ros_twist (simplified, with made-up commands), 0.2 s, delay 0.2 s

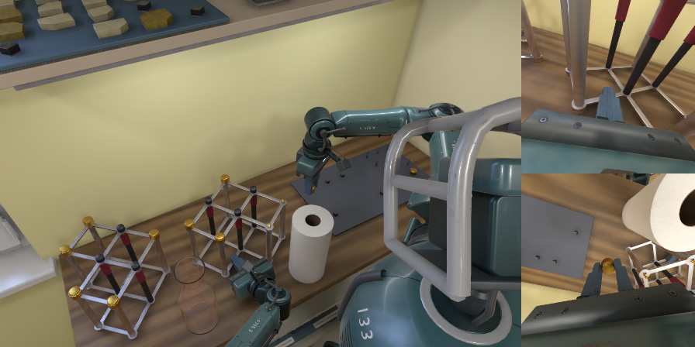R 374 -354 197, 1 0 -100, 2 100 0, 23. L 494 -144 26, 88 -39 -29, -40 -92 0, 0. Base. Camera 123 308 906, 38 -62 -69, -85 -52 -1

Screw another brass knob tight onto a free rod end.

right_twist: {linear: {x: 0.076, y: 0.102, z: -0.005}, angular: {x: 0.00, y: 0.01, z: 0.62}}
right_gripper: {position: 0.014}
left_twist: {linear: {x: 0.000, y: 0.000, z: 0.000}, angular: {x: 0.00, y: 0.00, z: 0.00}}
left_gripper: {position: 0.000}
cmd_vel: {linear: {x: 0.000, y: 0.000}, angular: {z: 0.00}}
